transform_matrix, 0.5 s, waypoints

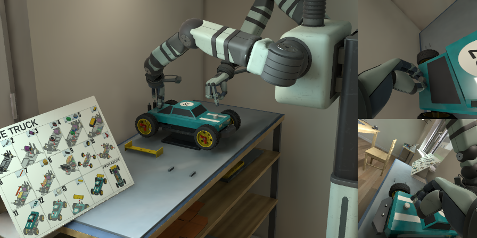R 388 -47 172, -19 35 -92, 41 88 25, 0, tips 18 37 67, 15 40 105, 5 37 63, -9 34 55. L 622 -43 134, 0 0 -100, -48 87 0, 14, tips 13 -25 105, 20 -53 106, 5 -52 106, -8 -34 56. Base. Camera -383 1565 772, 47 -81 -35, -87 -49 -1
right matrix: -0.892 0.411 -0.189 0.388 0.330 0.877 0.349 -0.047 0.309 0.249 -0.918 0.172; gripper: 0.000; thumb: 0.018 0.037 0.067; index: 0.015 0.040 0.105; middle: 0.005 0.037 0.063; ring: -0.009 0.034 0.055
left matrix: -0.875 -0.484 0.005 0.622 -0.484 0.875 0.001 -0.043 -0.005 -0.002 -1.000 0.134; gripper: 0.014; thumb: 0.013 -0.025 0.105; index: 0.020 -0.053 0.106; middle: 0.005 -0.052 0.106; ring: -0.008 -0.034 0.056
base: 0.000 0.000 0.000

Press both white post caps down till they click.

right matrix: -0.892 0.410 -0.188 0.388 0.330 0.877 0.348 -0.047 0.308 0.249 -0.918 0.172; thumb: 0.018 0.038 0.067
left matrix: -0.874 -0.485 0.006 0.623 -0.485 0.874 0.001 -0.042 -0.005 -0.002 -1.000 0.138; gripper: 0.000; thumb: 0.013 -0.030 0.104; index: 0.020 -0.049 0.105; middle: 0.005 -0.048 0.105; ring: -0.008 -0.034 0.054
